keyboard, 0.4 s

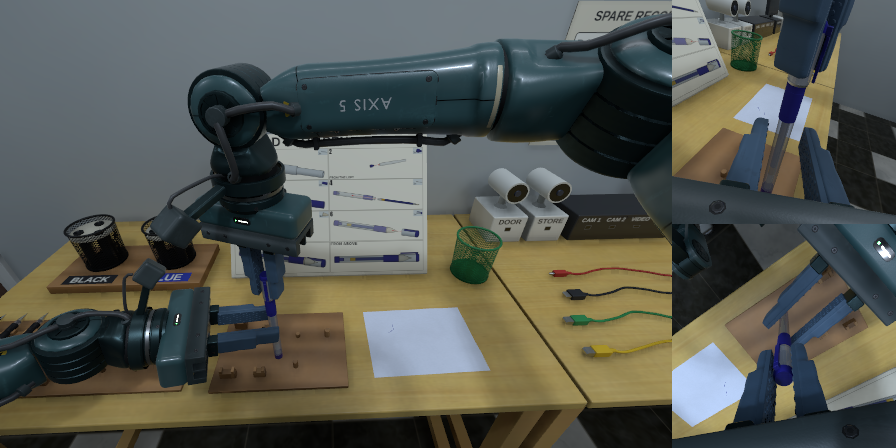R -84 261 272, 0 100 0, -95 0 30, 14. L -91 328 269, 94 17 28, 28 0 -96, 28. Base. Camera 438, 0 54 84, 100 0 0

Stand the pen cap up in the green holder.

R> d34 r14 w17 i1 x14 L> a48 s14 z2
